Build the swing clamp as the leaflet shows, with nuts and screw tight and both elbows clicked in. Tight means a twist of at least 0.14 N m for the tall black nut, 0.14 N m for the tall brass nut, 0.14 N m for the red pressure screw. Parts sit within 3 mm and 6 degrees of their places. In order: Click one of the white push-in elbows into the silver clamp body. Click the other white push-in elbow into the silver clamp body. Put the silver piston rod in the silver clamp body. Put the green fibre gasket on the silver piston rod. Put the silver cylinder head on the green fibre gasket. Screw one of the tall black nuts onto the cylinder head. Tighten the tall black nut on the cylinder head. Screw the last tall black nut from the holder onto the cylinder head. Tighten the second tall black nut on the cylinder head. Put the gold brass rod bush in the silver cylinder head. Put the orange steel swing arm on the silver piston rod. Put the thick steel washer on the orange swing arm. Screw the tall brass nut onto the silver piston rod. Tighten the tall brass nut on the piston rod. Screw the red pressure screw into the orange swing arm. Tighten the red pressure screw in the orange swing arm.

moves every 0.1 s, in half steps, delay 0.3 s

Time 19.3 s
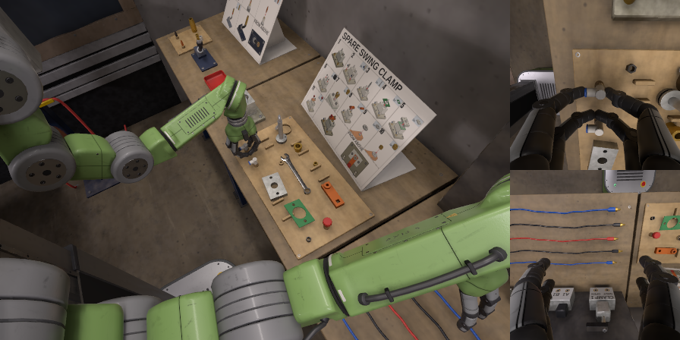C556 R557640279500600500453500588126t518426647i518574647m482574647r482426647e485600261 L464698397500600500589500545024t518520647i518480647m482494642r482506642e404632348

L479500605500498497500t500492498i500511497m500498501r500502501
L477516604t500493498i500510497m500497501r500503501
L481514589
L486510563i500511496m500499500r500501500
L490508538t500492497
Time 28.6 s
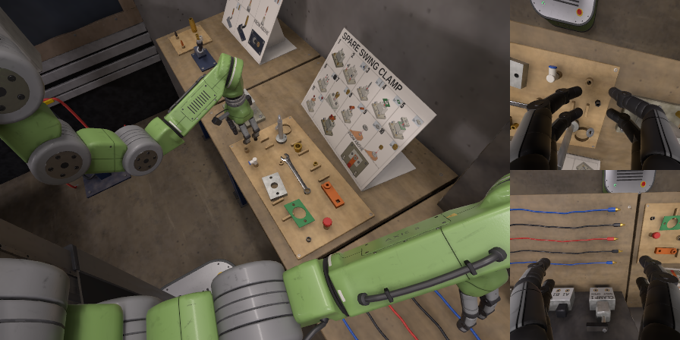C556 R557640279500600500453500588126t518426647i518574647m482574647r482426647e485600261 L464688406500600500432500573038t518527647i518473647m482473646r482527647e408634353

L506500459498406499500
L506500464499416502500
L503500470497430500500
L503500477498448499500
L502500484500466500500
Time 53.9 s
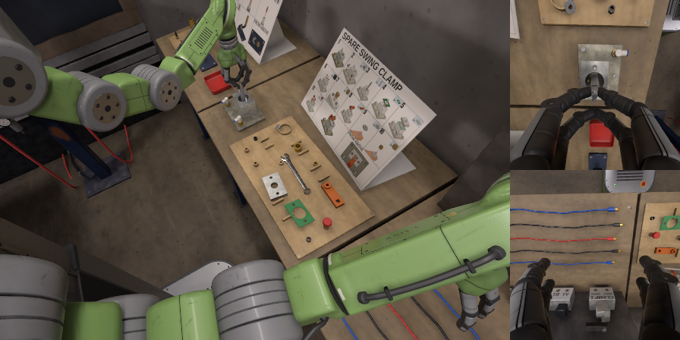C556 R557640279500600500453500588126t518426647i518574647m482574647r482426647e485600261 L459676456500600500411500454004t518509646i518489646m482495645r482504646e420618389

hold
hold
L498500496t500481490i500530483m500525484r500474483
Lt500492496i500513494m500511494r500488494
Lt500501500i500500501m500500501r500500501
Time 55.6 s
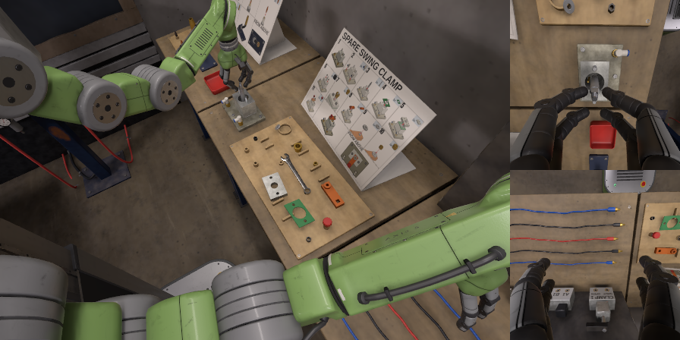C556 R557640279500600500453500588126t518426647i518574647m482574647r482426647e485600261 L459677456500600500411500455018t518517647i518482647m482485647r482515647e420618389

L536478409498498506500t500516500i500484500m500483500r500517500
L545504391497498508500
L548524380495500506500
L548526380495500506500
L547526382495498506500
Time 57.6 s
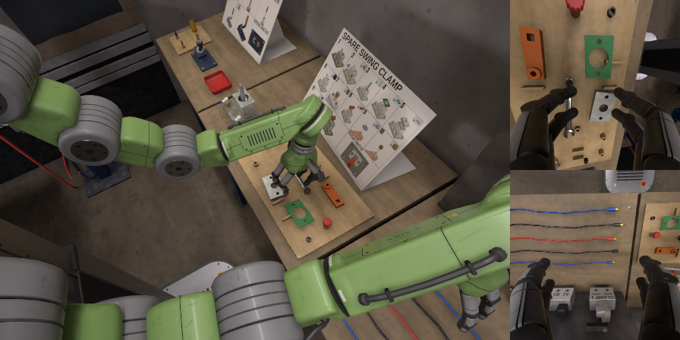C556 R557640279500600500453500588126t518426647i518574647m482574647r482426647e485600261 L503689351480598491415479452053t518535647i518465647m482466647r482535647e439628345

L506508482
L502508494
hold
hold
hold
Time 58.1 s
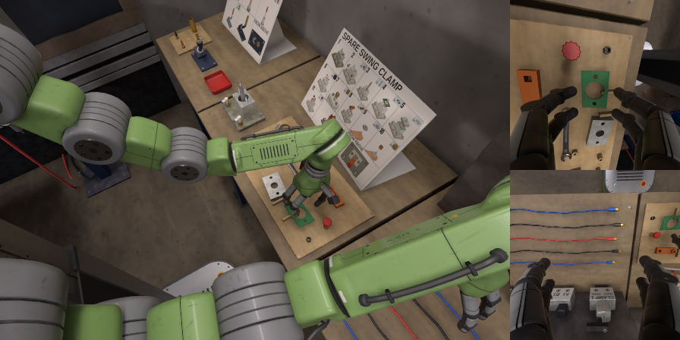C556 R557640279500600500453500588126t518426647i518574647m482574647r482426647e485600261 L507692341479597490415477452053t518535647i518465647m482466647r482535647e443626341

hold
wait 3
L495500503
L496500505
hold
hold
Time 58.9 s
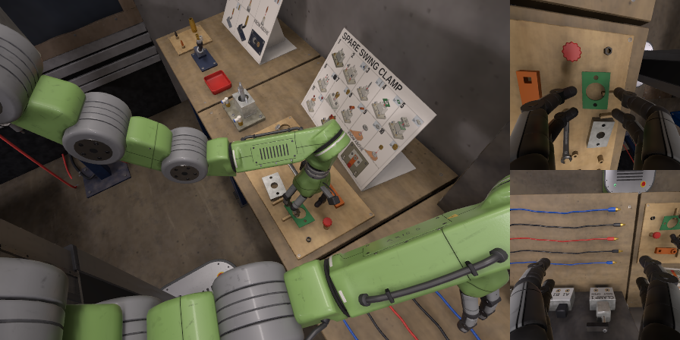C556 R557640279500600500453500588126t518426647i518574647m482574647r482426647e485600261 L507692341480597489415477452053t518535647i518465647m482466647r482535647e443626341

hold
L492512501497500500500
L487528500496500502500
L486536499
L488532499
L491526498
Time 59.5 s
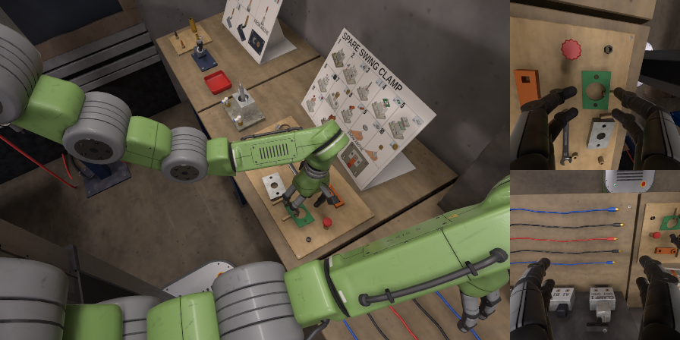C556 R557640279500600500453500588126t518426647i518574647m482574647r482426647e485600261 L507694342479597488415476453053t518535647i518465647m482466647r482535647e443626342

L492520497
L494512498
L496508499
L496502502
hold
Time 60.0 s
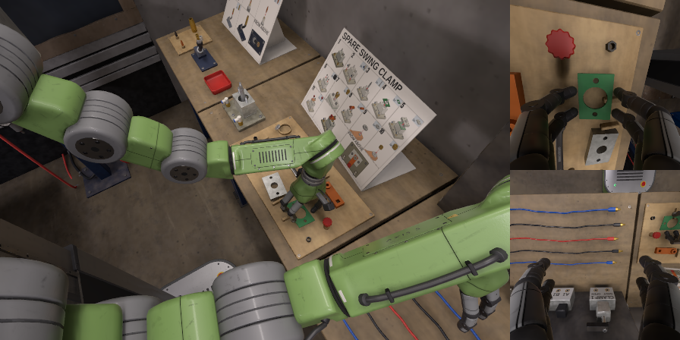C556 R557640279500600500453500588126t518426647i518574647m482574647r482426647e485600261 L505702341478597488415475453053t518535647i518465647m482466647r482535647e442627342

Lm500499500
Lt500497500i500503500m500503500r500497500
Lt500495500i500505500m500505500r500495500
Lt500495500
Lt500495500i500505500m500505500r500495500
Lt500495500i500505500m500505500r500495500
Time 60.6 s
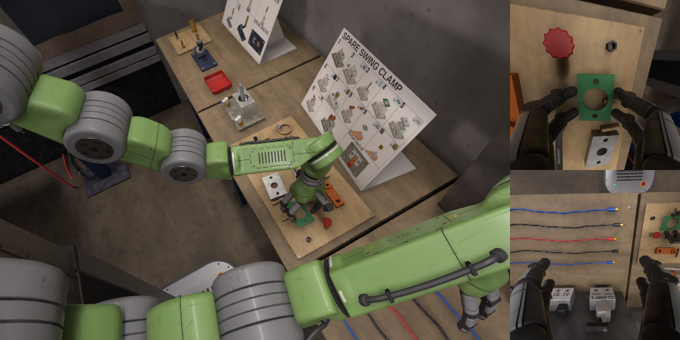C556 R557640279500600500453500588126t518426647i518574647m482574647r482426647e485600261 L505702341479597488415476453050t518533647i518467647m482467647r482533647e442627342

Lt500495500i500505500m500505500r500495500
Lt500494500i500501500m500505500r500495500
Lt500495500m500500499r500499500
Lt500497499i500505499m500505499r500495499
Lt500493497i500511497m500511497r500490497
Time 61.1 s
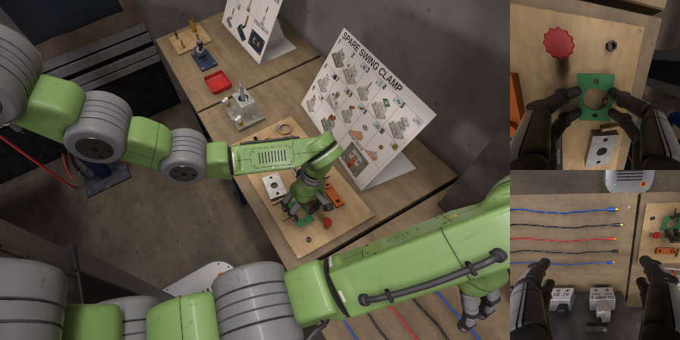C556 R557640279500600500453500588126t518426647i518574647m482574647r482426647e485600261 L505702341479597488415475453038t518526647i518472647m482472647r482529647e442627342

Lt500490497i500516496m500516496r500485496
Lt500490497
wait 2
L497500500
L497498500
L497496500
L497494500
L497492500
L496486502
L493466505
L491448518
L476442553501500498500
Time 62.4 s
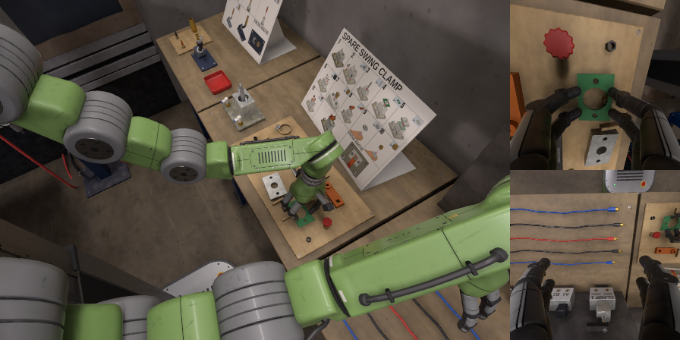C556 R557640279500600500453500588126t518426647i518574647m482574647r482426647e485600261 L505701341479597488415476453038t518526647i518472647m482472647r482529647e442627342

L464444588504500495500
L452452613504502495500
L451458621504502495500
L448462624504500495500
L451464624505500494500
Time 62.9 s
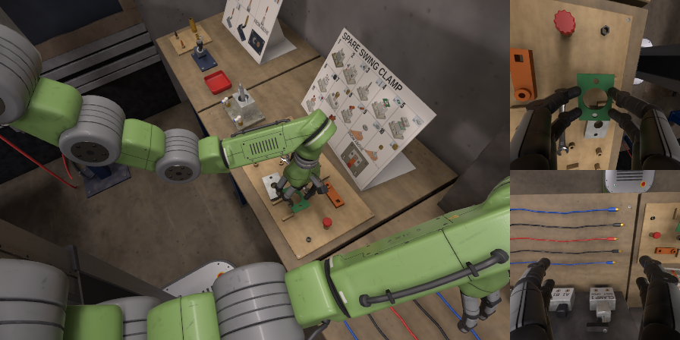C556 R557640278500600500453500588126t518426647i518574647m482574647r482426647e485600261 L501690351481598489415478452038t518526647i518472647m482472647r482529647e436630345

L449464623505502494500
L449462623505502497500
L449462623505500497500
L449464623505500494500
L449462623505502494500
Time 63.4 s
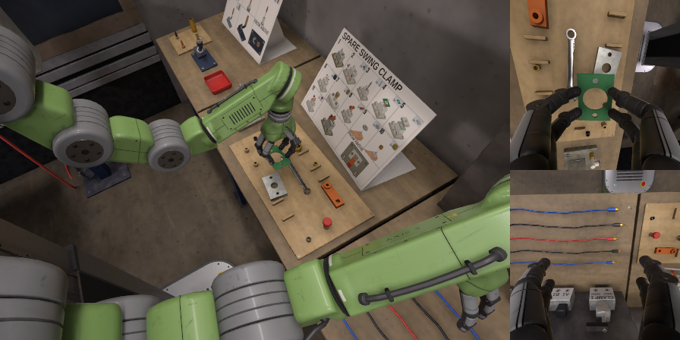C556 R557640279500600500453500588126t518426647i518574647m482574647r482426647e485600261 L489681382487599492413485453038t518526647i518472647m482472647r482529647e427631354

L449462623505502494500
L449462623505502494500
L449462623505500494500
L451462621507500495500
L453466618505500494500
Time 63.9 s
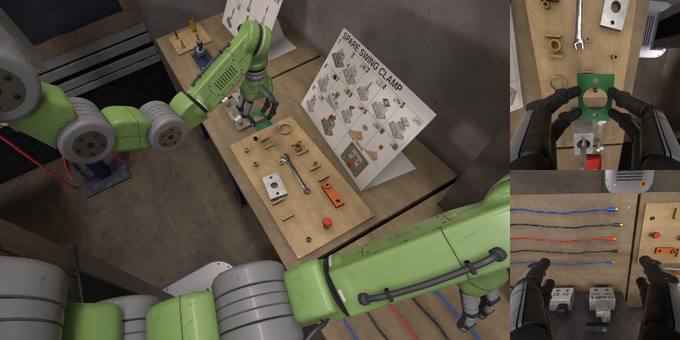C556 R557640279500600500453500588126t518426647i518574647m482574647r482426647e485600261 L477671413493600495412491453038t518526647i518472647m482472647r482529647e424627367

L455482609505502494500
L459504595505502494500
L473540560
L488566529
L496566505
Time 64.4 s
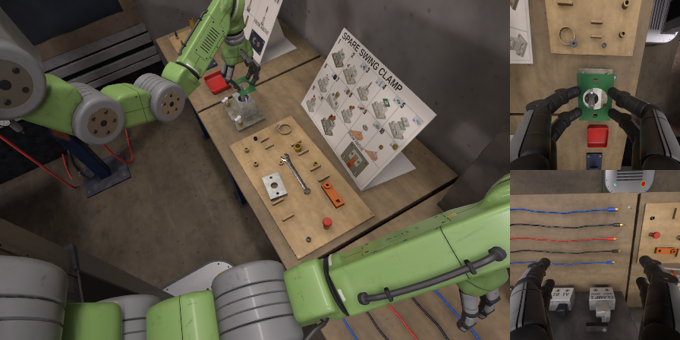C556 R557640279500600500453500588126t518426647i518574647m482574647r482426647e485600261 L465664444498600498411498454038t518526647i518472647m482472647r482529647e423619383

L500548497
L502528494
L499516494
hold
hold
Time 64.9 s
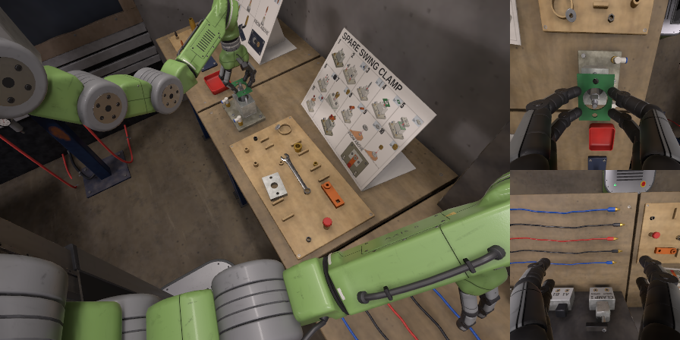C556 R557640279500600500453500588126t518426647i518574647m482574647r482426647e485600261 L461676453500600499411499454038t518526647i518472647m482472647r482529647e421619387

hold
L500498497
hold
hold
hold
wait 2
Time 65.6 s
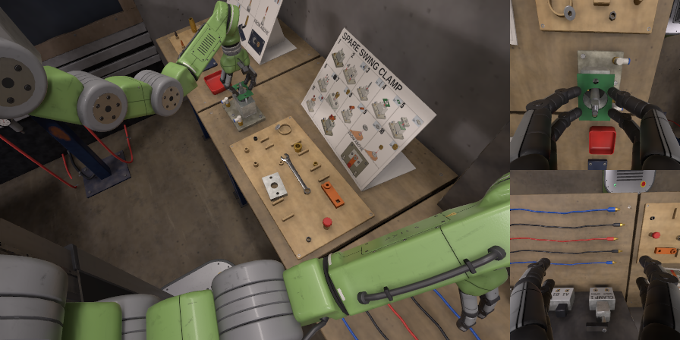C556 R557640279500600500453500588126t518426647i518574647m482574647r482426647e485600261 L461679452500600500411500454038t518526647i518472647m482472647r482529647e421620387

L498498496
L499498494
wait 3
L498498499501500498500
L500502500501500496500
L498506499
L498508499
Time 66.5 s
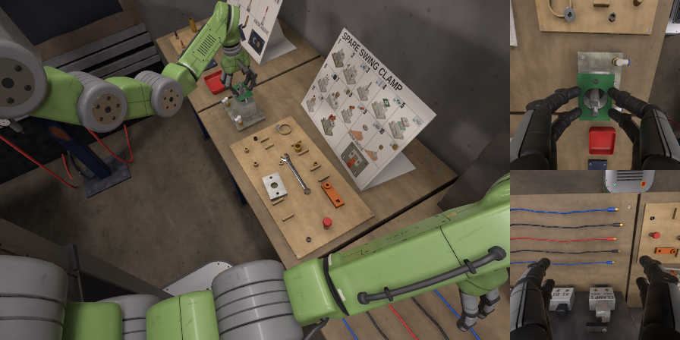C556 R557640279500600500453500588126t518426647i518574647m482574647r482426647e485600261 L461679452500600500411500454038t518526647i518472647m482472647r482529647e421621386

L498508499
L498506499
L498506496
hold
hold
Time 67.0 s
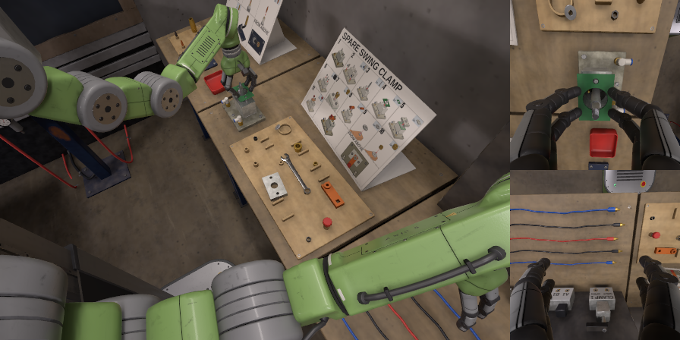C556 R557640279500600500453500588126t518426647i518574647m482574647r482426647e485600261 L462681452502600500411501454038t518526647i518472647m482472647r482529647e420621386

hold
L500508497
L500516497
L500522497
L500520497
L498514496
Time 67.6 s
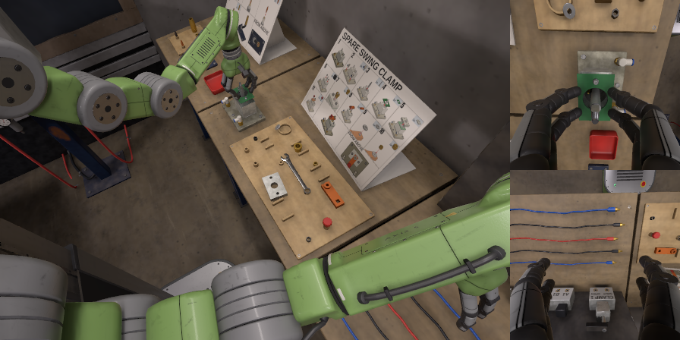C556 R557640279500600500453500588126t518426647i518574647m482574647r482426647e485600261 L462683452502600500411501454038t518526647i518472647m482472647r482529647e420621386

L498508496
hold
hold
hold
Lt500492497i500513496m500513496r500487496
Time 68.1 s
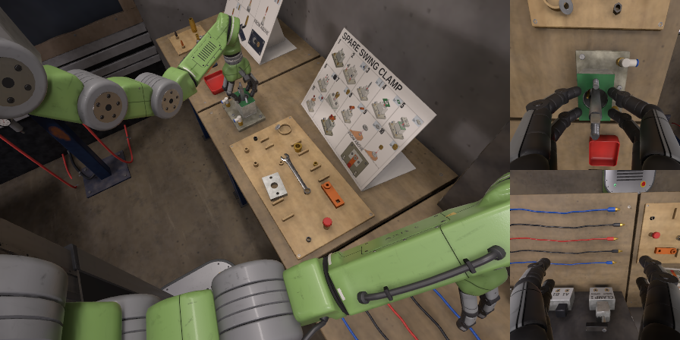C556 R557640279500600500453500588126t518426647i518574647m482574647r482426647e485600261 L462687452502600500411501454038t518526647i518472647m482472647r482529647e420622386

Lt500500499i500504499m500504499r500496499
Lt500510500i500493500m500493500r500507500
Lt500513500i500489500m500489500r500510500
Lt500512500i500488500m500488500r500511500
Lt500505500i500493500m500493500r500506500
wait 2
L500484497t500495500i500505500m500505500r500495500
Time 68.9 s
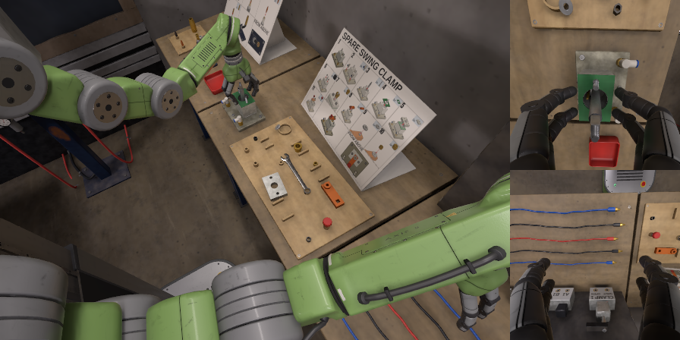C556 R557640279500600500453500588126t518426647i518574647m482574647r482426647e485600261 L462687452502600500411501454058t518538646i518463647m482463647r482537647e420622386

L499460494
L505450471500502500500t500502500i500498500m500498500r500502500
L516458434500504500500i500496500m500496500
L526482399500506500500
L531502379499506502500
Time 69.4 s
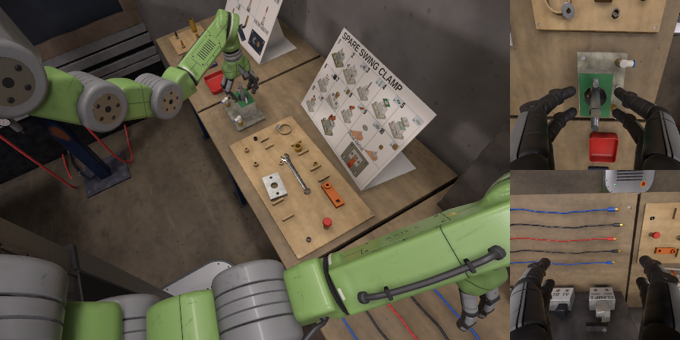C556 R557640279500600500453500588126t518426647i518574647m482574647r482426647e485600261 L462681450502600500411502454055t518535647i518464647m482464647r482536647e420622384

L533518371499506502500
L536524370499506502500
L534524372499506502500
L534522372499506502500
L533524373499506502500
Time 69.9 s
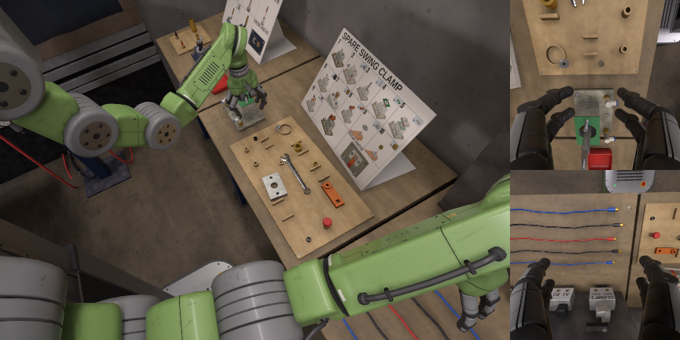C556 R557640279500600500453500588126t518426647i518574647m482574647r482426647e485600261 L469681425502600501409502459063t518540647i518460647m482460647r482540647e418631370

L533524373497506500500
L533524373497506500500
L533522373498506499500
L530522384498506499500
L526520396497506500500
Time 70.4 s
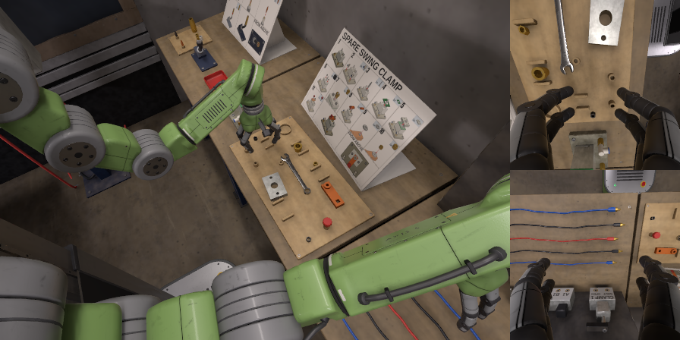C556 R557640279500600500453500588126t518426647i518574647m482574647r482426647e485600261 L479687393500600501407501463063t518540647i518460647m482460647r482540647e414638353

L520516419
L513510444498504499500
L508510468
L501508486
L498506496
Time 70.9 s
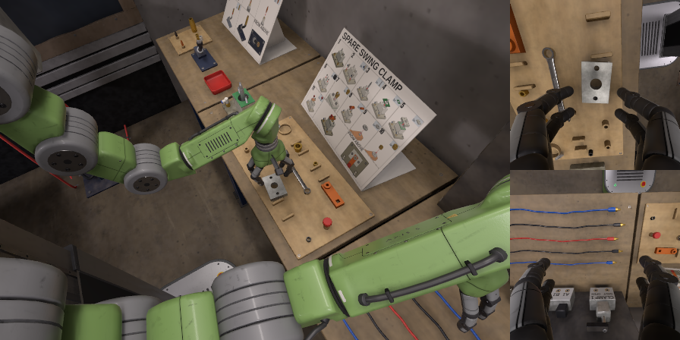C556 R557640279500600500453500588126t518426647i518574647m482574647r482426647e485600261 L486692366500600501405500468063t518540647i518460647m482460647r482540647e413640344

hold
hold
hold
hold
hold
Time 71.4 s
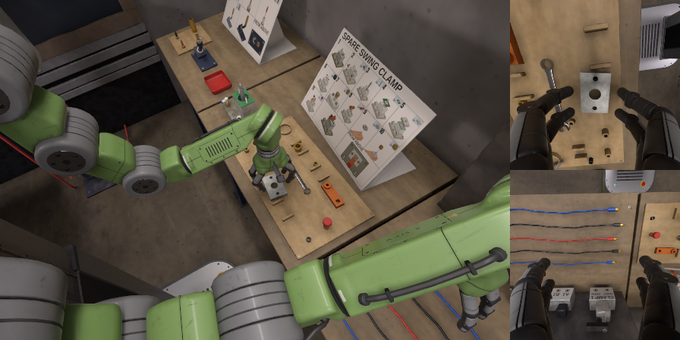C556 R557640279500600500453500588126t518426647i518574647m482574647r482426647e485600261 L487694364500600500405500468063t518540647i518460647m482460647r482540647e412640343

hold
hold
L499500502
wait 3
L496514502
L496530502
L496538502
L497534500
L497528500
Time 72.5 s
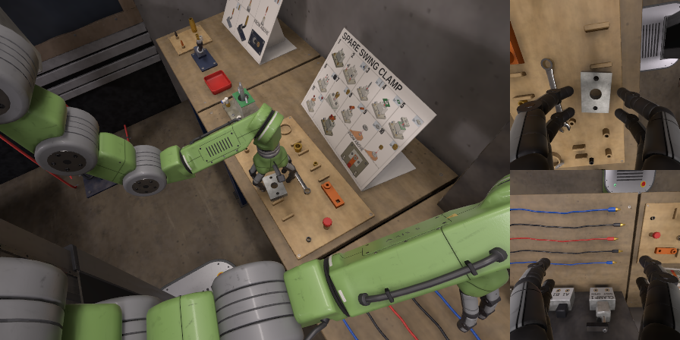C556 R557640279500600500453500588126t518426647i518574647m482574647r482426647e485600261 L487695364500600500405500468063t518540647i518460647m482460647r482540647e412640343

L497520500
L497514500
L497508500
hold
hold
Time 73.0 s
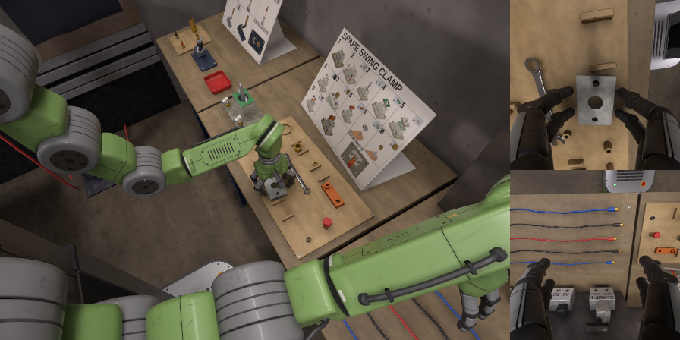C556 R557640279500600500453500588126t518426647i518574647m482574647r482426647e485600261 L486703364500600500405500468063t518540647i518460647m482460647r482540647e412641343

Lt500497500i500503500m500503500r500497500
Lt500495500i500505500m500505500r500495500
Lt500495500
Lt500495500i500505500m500505500r500495500
Lt501500500i500505500m500505500r500495500
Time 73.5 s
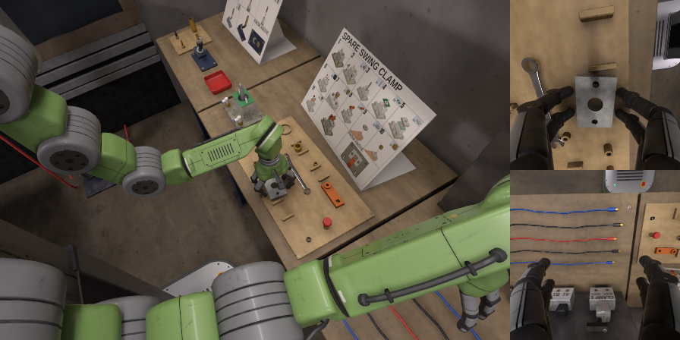C556 R557640279500600500453500588126t518426647i518574647m482574647r482426647e485600261 L486704364500600500405500468061t518538647i518461647m482461647r482540646e412641343

Lt500501500i500505500m500505500r500495500
Li500500499m500500499r500495500
Lt500497499i500504499m500504499
Lt500490498i500513497m500513497r500487498
Lt500484497i500522495m500522495r500478495
Lt500483496i500524494m500524494r500475494
Lt500483496
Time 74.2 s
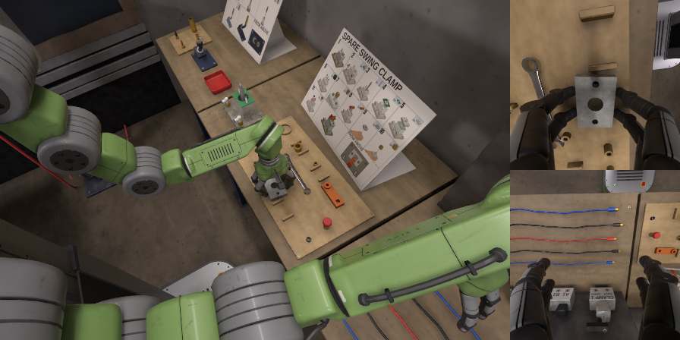C556 R557640279500600500453500588126t518426647i518574647m482574647r482426647e485600261 L486704364500600500405500468054t518536647i518465646m482466646r482536646e412641343

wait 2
L498476503
L496448512
L488428541500498500500
L478426574500496500500
L469434601500494500500
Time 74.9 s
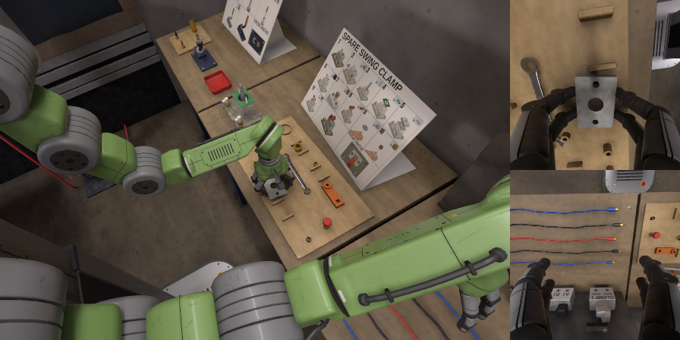C556 R557640279500600500453500588126t518426647i518574647m482574647r482426647e485600261 L486701365500600500405500468050t519534646i518467646m482468646r482534646e412641343

L465444615500494500500
L465450622502494501500
L467450624502494501500
L465448622502492501500
L463448621502492501500
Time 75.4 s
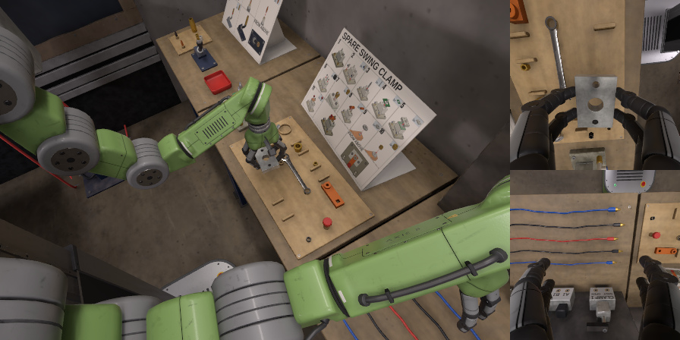C556 R557640279500600500453500588126t518426647i518574647m482574647r482426647e485600261 L481687383501600500406501465050t519534646i518467646m482468646r482534646e413639349

L463450621502494501500
L463450621502494501500
L463450621500494500500
L465450620500494500500
L466454618502494501500
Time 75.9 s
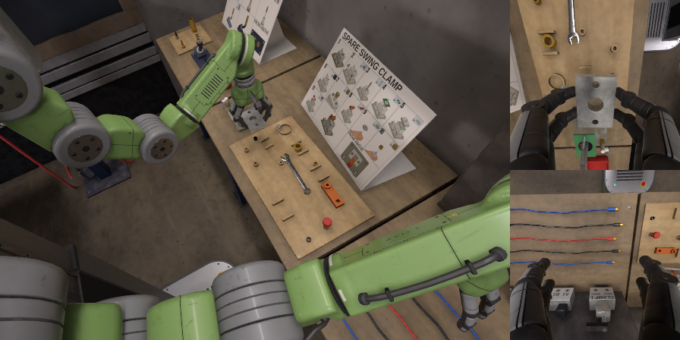C556 R557640279500600500453500588126t518426647i518574647m482574647r482426647e485600261 L471674418500600500409500460050t519534646i518467646m482468646r482534646e419630367

L466464611503494500500
L475504584503494500500
L483540550
L492554519
L498542503
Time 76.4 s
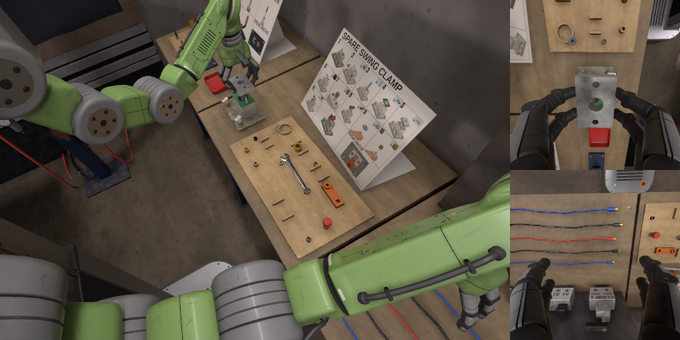C556 R557640279500600500453500588126t518426647i518574647m482574647r482426647e485600261 L463664445500600499411499455050t519534646i518467646m482468646r482534646e421620383

L501526496
L499512494
hold
L498500496
hold
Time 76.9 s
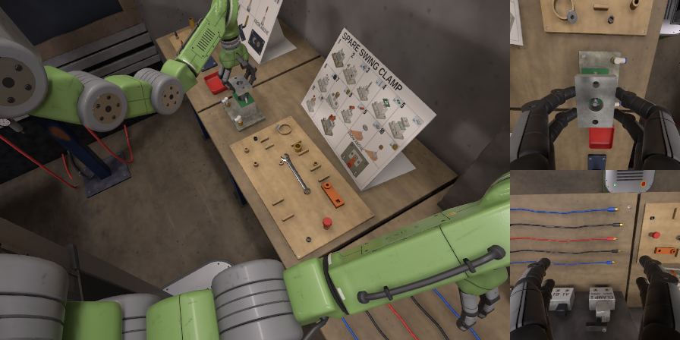C556 R557640279500600500453500588126t518426647i518574647m482574647r482426647e485600261 L461675453500600500411500454050t519534646i518467646m482468646r482534646e421620387

L500498497
hold
hold
hold
hold
L498496496
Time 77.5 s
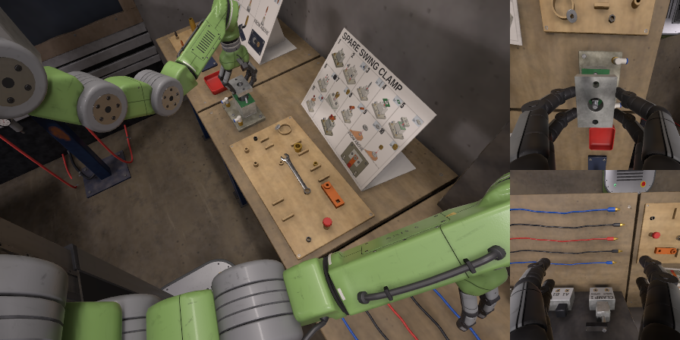C556 R557640279500600500453500588126t518426647i518574647m482574647r482426647e485600261 L461675452500600500411500454050t519534646i518467646m482468646r482534646e421620387

hold
hold
L500496497
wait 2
L500498497500502500500
L500502497
L500506497
L498508499
L498508499
L498508499
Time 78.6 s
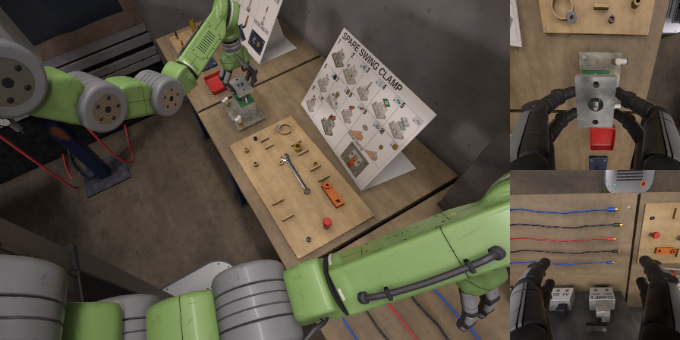C556 R557640279500600500453500588126t518426647i518574647m482574647r482426647e485600261 L462676452500600500411500455050t519534646i518467646m482468646r482534646e421620387

L500508497
L500508497
L498508496
L497508498
L497510498
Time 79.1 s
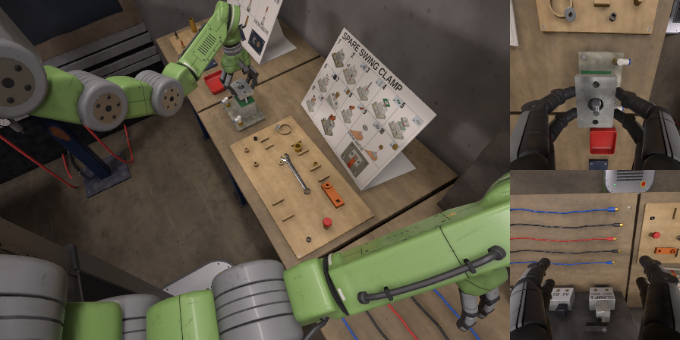C556 R557640279500600500453500588126t518426647i518574647m482574647r482426647e485600261 L462679452500600500411500454050t519534646i518467646m482468646r482534646e421620387

L498508499
L500506497
hold
hold
L498496496
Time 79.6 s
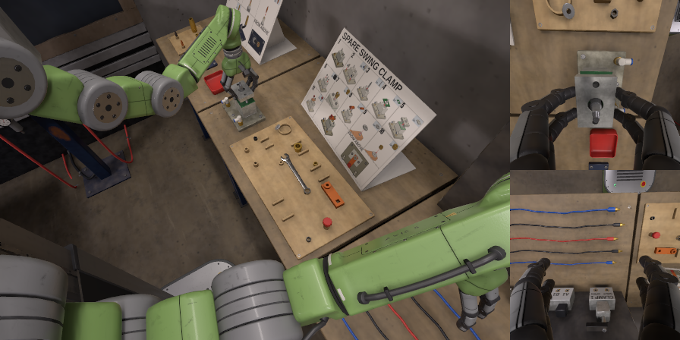C556 R557640279500600500453500588126t518426647i518574647m482574647r482426647e485600261 L462682452500600500411500454050t519534646i518467646m482468646r482534646e421621386

L498498496
L498506496
L498514496
L500516497
L500514497
L500510497
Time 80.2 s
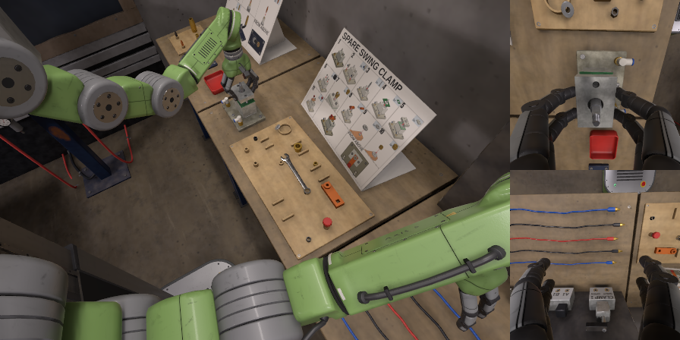C556 R557640279500600500453500588126t518426647i518574647m482574647r482426647e485600261 L462683452500600500411500455050t519534646i518467646m482468646r482534646e421621386

L500504497
hold
L500496497
hold
hold
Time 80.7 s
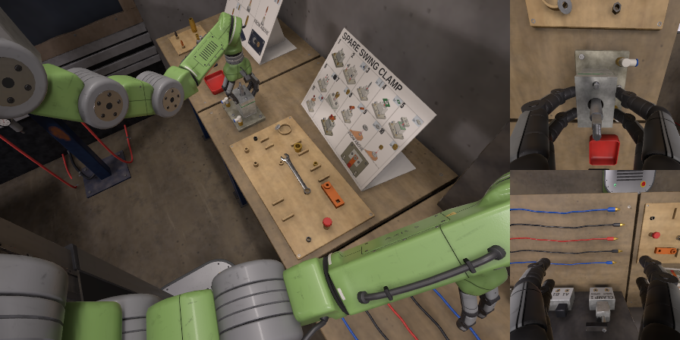C556 R557640279500600500453500588126t518426647i518574647m482574647r482426647e485600261 L462687452500600500411500454050t519534646i518467646m482468646r482534646e421621387

L500498497t500492499i500512498m500512498r500488498
Lt500501500i500501500m500501500r500499500
Li500499500m500499500r500501500
Lt500501500i500498500m500499500r500501500
L500498497t500501500i500498500m500498500r500501500
Lt500502500i500497500m500497500r500502500
Lt500503500m500497500r500503500
hold
Lt500501500i500498500m500497500r500501500
hold
L497482498t500495500i500505500m500505500r500495500
L497456498i500505500m500505500
